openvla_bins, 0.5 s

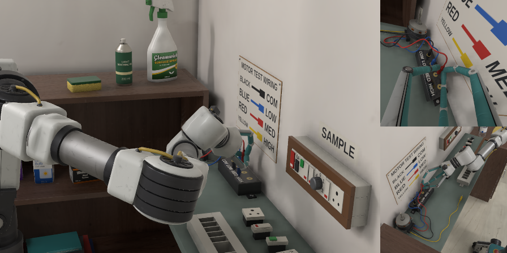R 150 76 1544, 40 26 88, 89 11 -44, 4, tips 0 -16 198, 3 3 196, -5 3 199. Camera 673, 2 -94 -33

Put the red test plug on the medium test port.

129 129 130 136 131 129 0 128 124 130 133 130 131 122 131 131
